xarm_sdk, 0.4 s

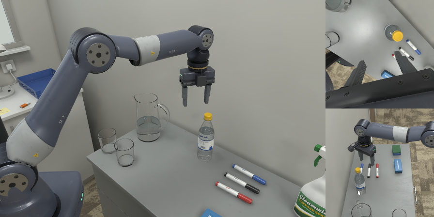R 572 298 296, 0 0 -100, 98 20 0, 70. Camera 441 -453 704, 1 87 -50, 100 -3 -2
arm.set_servo_cartesian([571.6, 298.0, 296.4, -179.8, 0.1, 101.6])
arm.set_gripper_position(539)

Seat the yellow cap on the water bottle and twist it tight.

finish()
